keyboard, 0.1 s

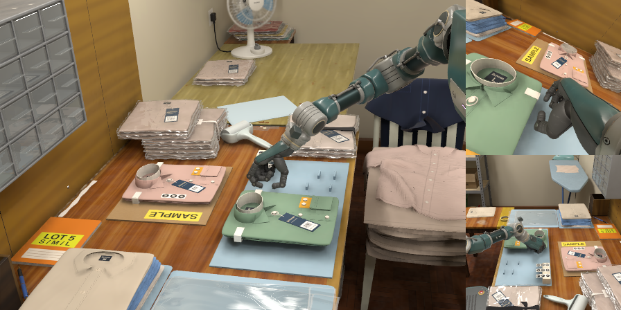R 42 759 1363, -8 95 -30, -96 0 27, 12, tips 17 28 106, 18 66 107, 6 44 74, -10 41 66, -22 38 59. Base. Camera 796, -3 43 90, 100 7 0

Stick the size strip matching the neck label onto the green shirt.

> r1 x1
